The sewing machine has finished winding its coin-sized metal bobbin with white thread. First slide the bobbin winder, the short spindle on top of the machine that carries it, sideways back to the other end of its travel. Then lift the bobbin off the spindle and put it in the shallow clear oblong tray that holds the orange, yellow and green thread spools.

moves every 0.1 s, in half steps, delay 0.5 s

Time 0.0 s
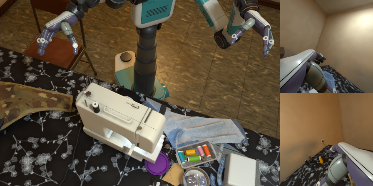C559 R437662384505557418400497491093t515490622i521603619m504605623r487605619l472601598e398654475 L598658391452541422426529561093t515510622i521397619m504395623r487394619l472399598e615725467

hold
Rm500499500
Ri498500500m500485501r500493502l500498501
Ri496500500m500461494r500464501l501481507
Ri495500500m501442477r501442485l504457503
Rm502449466r503439464l509440482
Rm502470471r504461462l509452467
Rr503484472l507474470
Rm501497493l503492484
Rl502498495
R502506499503492500500t500504500i499497501r500500497l501500498
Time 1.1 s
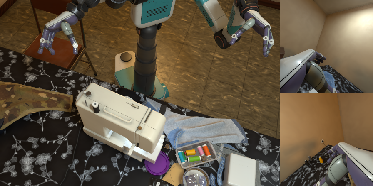C559 R437662384505557418400497492074t515490622i517603619m505555611r487558615l474571605e398654475 L598658391452541422426529561093t515510622i521397619m504395623r487394619l472399598e615725467

R507516495508478501500t500508500i499494502
R507518495512464503500t500510500i499491503
R504516495516454506500t500511500i500490503 L500498503
R503514493519450509500t500511500i500490502
R504514492520448510500t500511500i500489502
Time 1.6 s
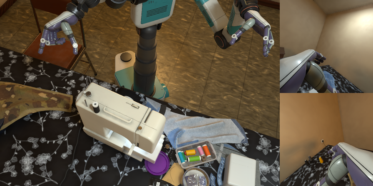C559 R437662383506557418400497491065t515490622i516603619m506536587r491532580l482532572e398654475 L598658391452541422426529561093t515510622i521397619m504395623r487394619l472399598e615725467

R504514492518448512500t500510500i500489501
R504512492515450514500t500507500i500490501
R505512494513448515500t500506500i500494500
R507514493513448515500t500504500i500496500
R509514491512448516500t500505500i500501500
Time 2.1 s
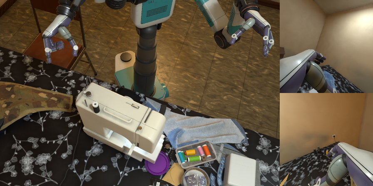C559 R439667382531569435412496453042t515506622i515589622m507536587r491532578l482532571e397658486 L598658391452541422426529561093t515510622i521397619m504395623r487394619l472399598e615725467

R509516491508448519500t500505500i500501500
R509514491507450520500t500501500i500500499
R508514494505450521500t500501500i500501500
R510514493502448520500t500501500i500499500
R510516493502448520500i500496500
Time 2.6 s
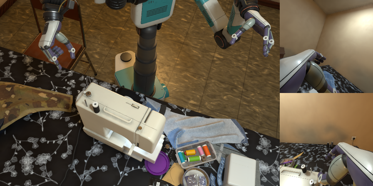C559 R441672381546582465445496417026t515516622i515577623m507536587r491532578l482533571e396662488 L598658391452541422426529561093t515510622i521397619m504395623r487394619l472399598e615725467

R510516493501448522500t500505499i500492500r500499499l501500499
R511516495498448521500t502520494i502478497m500499496r500499496l501499497
R512514496495450521500t500499500i500504500m499500500r500499500l501500500
R510514497492450520500t499495501i499506500m500500501r500500501l500500501
R509516496491448519500t499491503i499509501
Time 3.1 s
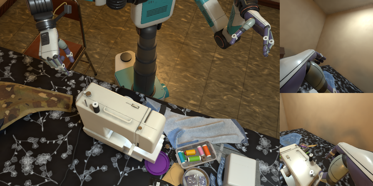C559 R444677379538592494497495400022t515520622i515578623m507536587r491532578l482533571e395667476 L598658391452541422426529561093t515510622i521397619m504395623r487394619l472399598e615725467

R509516496491448519500t500496501i500502500
R510516497488450518500
R512514499486450515500
R510514500485448513500
R509516499485448513500
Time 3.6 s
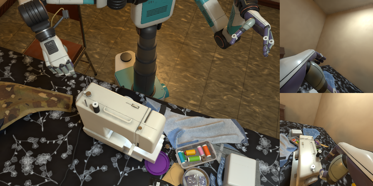C559 R446681378522598503541494409017t515523622i515574623m506536586r492531578l482532570e396670467 L598658391452541422426529561093t515510622i521397619m504395623r487394619l472399598e615725467

R508518497484450512500
R509516499481450508500
R508516501480450507500
R508516501480448507500
R507516500479448505500
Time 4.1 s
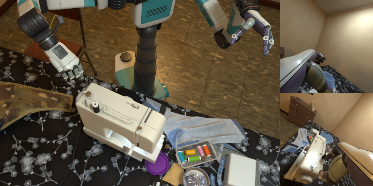C559 R448686377505600496583494444019t515521622i516574623m507536587r492531578l482532570e398673458 L598658391452541422426529561093t515510622i521397619m504395623r487394619l472399598e615725467

R506518498480450502500
R504518499480450500500
R504518499480448497500
R504516499479448495500
R504518499481448494500
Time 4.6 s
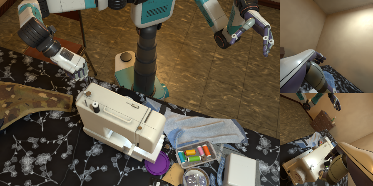C559 R451690376503598481599494487019t515521622i516574623m507536587r492531578l482532570e399675455 L598658391452541422426529561093t515510622i521397619m504395623r487394619l472399598e615725467

R505522497483452493500
R508530494485458493500
R511532495491472494500
R513528493
R508518497
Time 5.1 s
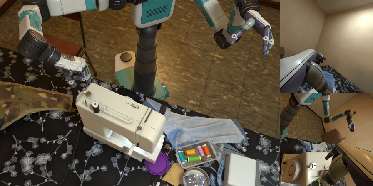C559 R452695375518593467593494536019t515521622i516574623m507536587r492531578l482532570e400676452 L598658391452541422426529561093t515510622i521397619m504395623r487394619l472399598e615725467

R503508500
hold
hold
R500498500
hold
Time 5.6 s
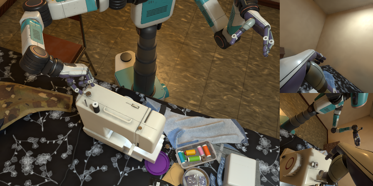C559 R455703374532588466580494560019t515521622i516574623m507536587r492531578l482532570e402678447 L598658391452541422426529561093t515510622i521397619m504395623r487394619l472399598e615725467

hold
R500496500
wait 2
R500502503t500502500i500499500
R500512503t500504500i500497500r500500499
R500522500t500508498i500492499m500499498r500500497l501500498
R500528500498498501500t499500500i500499500m499500500r500500499l501500500
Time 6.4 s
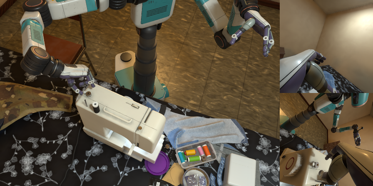C559 R456703373532588465580494559019t515521622i516574623m507536587r492531578l482532570e402678447 L598658391452541422426529561093t515510622i521397619m504395623r487394619l472399598e615725467

R500530500t500498500
R500524500m500501501r500500501
R501518502i499501500
hold
hold
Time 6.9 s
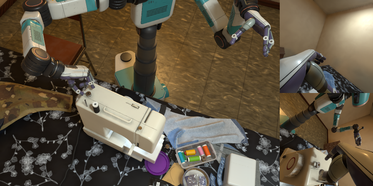C559 R456707373532588465580495559011t515526621i516569623m507536586r492531577l482532569e401678448 L598658391452541422426529561093t515510622i521397619m504395623r487394619l472399598e615725467

hold
Rt500504500i500496500
Rt500505500i500495500
Rt500505500i501494500
Rt500504500i501494499
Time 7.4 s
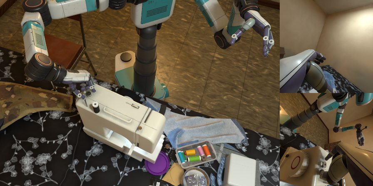C559 R456712374531588465580495560016t515523622i515572623m506537587r492531578l482532570e401678448 L598658391452541422426529561093t515510622i521397619m504395623r487394619l472399598e615725467

R500500500t500504500i501495499
Rt500504500
Rt500504500i499506501
Rt500503499i500503500
Rt501510497i501493499m500499497r500499497l501500498
Rt502517493i503483496m500498496r500499496l501499496
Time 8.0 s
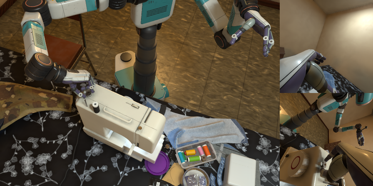C559 R456712373531588465580495560007t515529622i516564622m506537587r492531578l482532570e401678448 L598658391452541422426529561093t515510622i521397619m504395623r487394619l472399598e615725467

Rt502518492i502482495m500498496r500499496l502499496
Rt502519492i502482495m500498496r500499496l502499496
R501498502i502483495m500498496r500499496l502500496
R504498499m500499496r500499496l501499496
R508498497m500499496r500499496l501499496
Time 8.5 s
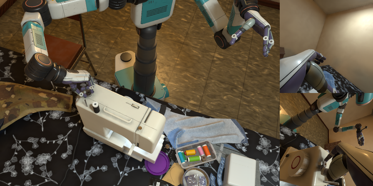C559 R456712373531588465580495560002t516533621i516564622m506536585r492531577l482532569e401678448 L598658391452541422426529561093t515510622i521397619m504395623r487394619l472399598e615725467

R512498496499500498500m500499496r500499496l500500497
R514498495m500499496r500499496
R510500497m500499496r500499496l500500498
R504500499m500499496r500499496l500500498
R503498500m500499496r500500496l500501498
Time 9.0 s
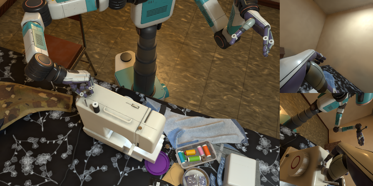C559 R456712373531588465580495560000t516534621i516563622m506533579r492529572l484530562e401678448 L598658391452541422426529561093t515510622i521397619m504395623r487394619l472399598e615725467

hold
Rm500500497
hold
R503494500t500519492r500501498
R503484500
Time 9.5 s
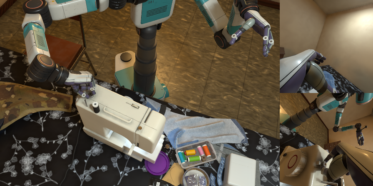C559 R458712372532588465580495560000t516534621i516563622m507532573r492528566l483530558e402678447 L598658391452541422426529561093t515510622i521397619m504395623r487394619l472399598e615725467

R503472500
R503468500
R512460499
R526450499
R547444493500506500500
R573446489501514502500t502517493i503482495
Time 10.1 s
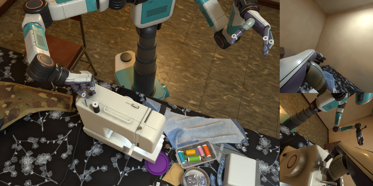C559 R458710372532588465580495560000t516534621i516563622m507532570r492529564l483531556e402678446 L598658391452541422426529561093t515510622i521397619m504395623r487394619l472399598e615725467

R593452485500522503500
R601460479498528501500
R603468476498532501500e535498453 Le500500500
R603476473500532503500
R606484469498532501500
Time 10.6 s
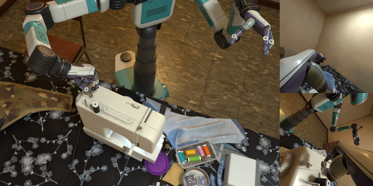C559 R464698371531588464581495559000t515534621i516564622m507532570r492529564l483531556e404679442 L598658391452541422426529561093t515510622i521397619m504395623r487394619l472399598e615725467

R608496465498532501500
R606502463498532501500
R605506462498534501500
R605510462498534501500e575490446
R604514463498532504500e580486450
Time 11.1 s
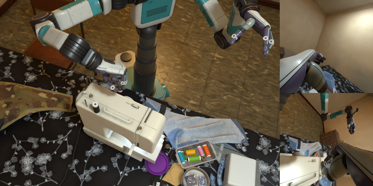C559 R491688365518589458593498536000t515534621i516564622m507532570r492529564l483531556e414680428 L598658391452541422426529561093t515510622i521397619m504395623r487394619l472399598e615725467

R601522462498532504500
R600532461497534502500
R598542462497534502500
R593550465500532503500
R587562467500532503500
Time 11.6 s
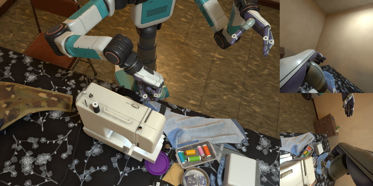C559 R520689354503589455600499505000t515534621i516564622m507532570r492529564l483531556e433679412 L598658391452541422426529561093t515510622i521397619m504395623r487394619l472399598e615725467

R580574467497532502500
R571582472497532502500
R561590476498534504500t503517494e585526496 L498498501
R551598478498532504500e579530500
R539606482498532504500e571542506 L497500500
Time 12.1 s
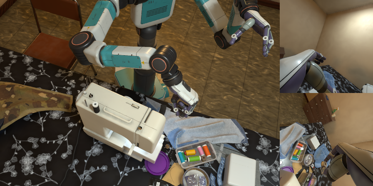C559 R546698344486589456597502474000t515534621i516564622m507532570r492529564l483531556e458678400 L598658391452541422426529561093t515510622i521397619m504395623r487394619l472399598e615725467

R527610486500526503500e556544509
R517610490498516501500 L498498501
R511612495498508501500
R505614497
R500606497
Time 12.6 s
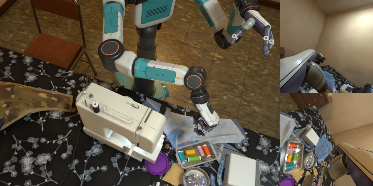C559 R565720336471588462584505446000t515535621i516564622m507532570r492529564l483531556e483684398 L598658391452541422426529561093t515510622i521397619m504395623r487394619l472399598e615725467

R498592501
R498572501
R500550500
R498530501
R498512501
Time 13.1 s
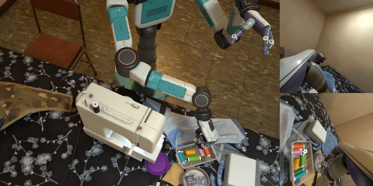C559 R570751334465588467576506435000t516535621i516564622m507532570r492529564l483531556e494698401 L598658391452541422426529561093t515510622i521397619m504395623r487394619l472399598e615725467

hold
hold
R500508503500488500500e490496497
R496518505501478502500
R493522505500472503500
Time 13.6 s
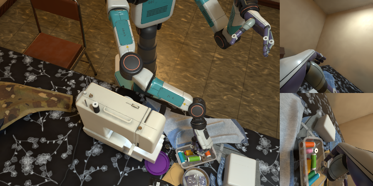C559 R570768334465587467576506435000t516535621i516564622m507532570r492529564l483531556e497707404 L598658391452541422426529561093t515510622i521397619m504395623r487394619l472399598e615725467

R496524505500468503500
R498524504501474502500
R497522502501484502500
R498518501500492500500
R498512501
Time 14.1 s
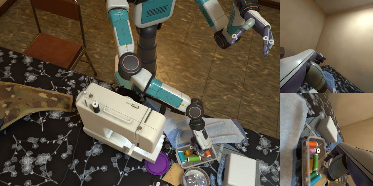C559 R570771334467587464581506442000t516535621i516564622m507532570r492529564l483531556e496707403 L598658391452541422426529561093t515510622i521397619m504395623r487394619l472399598e615725467

hold
hold
hold
R501498502501500502500t501508497i501490498
Rt499500500i500499500r500500501
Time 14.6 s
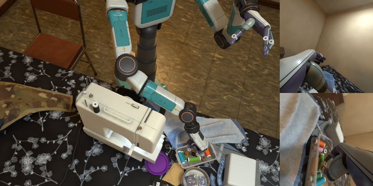C559 R570777335474587458591508459000t516535621i516564622m507532570r492529564l483531556e492710404 L598658391452541422426529561093t515510622i521397619m504395623r487394619l472399598e615725467

Rt500499500i500501500r500501500
Rr500500499
Rt500499500i500501500r500500499
hold
Rt500497500i500503500
hold
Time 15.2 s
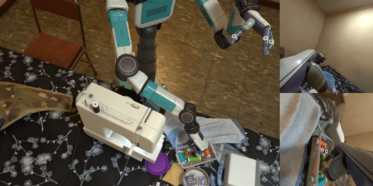C559 R570778335473587459591508459000t516534621i515565623m507532570r492529564l483531556e493710404 L598658391452541422426529561093t515510622i521397619m504395623r487394619l472399598e615725467

Rt500497500m500500503r500500502l500500502
Rt500495500i500502500r499501505l500500507
Rm500502508r499500506l500500505
Rm500501506r499500503l499501506
Rm500503511r500501503l500500503
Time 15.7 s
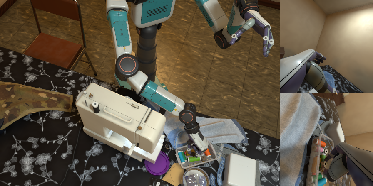C559 R570778335473587459591508459003t515532621i516567623m507532570r493529564l483531557e493710404 L598658391452541422426529561093t515510622i521397619m504395623r487394619l472399598e615725467

Rm500502507r500501503l500500506
R500492500m499502507r500501503l500500506
R500482500m499502504r499501503
R501464502r499501503
R501448504l501501502
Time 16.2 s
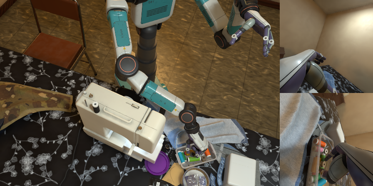C559 R570778335473587459591508459011t515526621i516570623m507533578r492529571l482531563e493710404 L598658391452541422426529561093t515510622i521397619m504395623r487394619l472399598e615725467

R502438513r500500502l501501502
R504434527e476466487
R510436542
R513442550
R514448554
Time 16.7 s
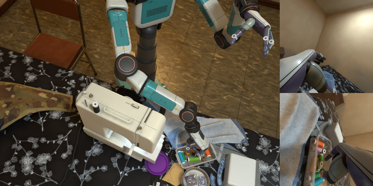C559 R570774335473587458591508459012t515526621i516570623m506536586r491531576l481531569e492708403 L598658391452541422426529561093t515510622i521397619m504395623r487394619l472399598e615725467

R513454552
R511462543
R509472533
R505482521
hold
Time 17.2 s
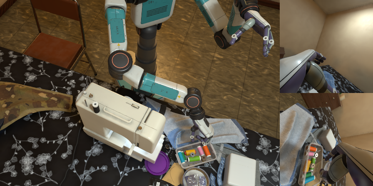C559 R572757343474587458591508459013t515526621i516570623m506536587r491531578l482532570e486701400 L598658391452541422426529561093t515510622i521397619m504395623r487394619l472399598e615725467

hold
hold
hold
hold
hold
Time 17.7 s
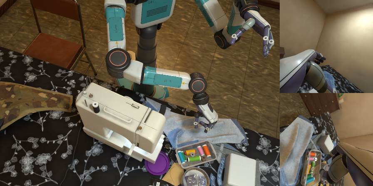C559 R575748354473587458591508459013t515526621i516570623m506536587r491531578l482532570e485697399 L598658391452541422426529561093t515510622i521397619m504395623r487394619l472399598e615725467

hold
hold
hold
hold
hold
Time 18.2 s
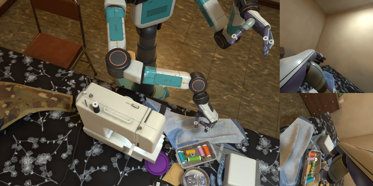C559 R575748354473587459591508459013t515526621i516570623m506536587r491531578l482532570e485697399 L598658391452541422426529561093t515510622i521397619m504395623r487394619l472399598e615725467

hold
hold
hold
hold
hold
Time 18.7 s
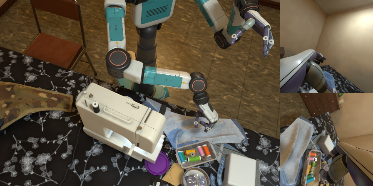C559 R575748354473587459591508459013t515526621i516570623m506536587r491531578l482532570e485697399 L598658391452541422426529561093t515510622i521397619m504395623r487394619l472399598e615725467

done
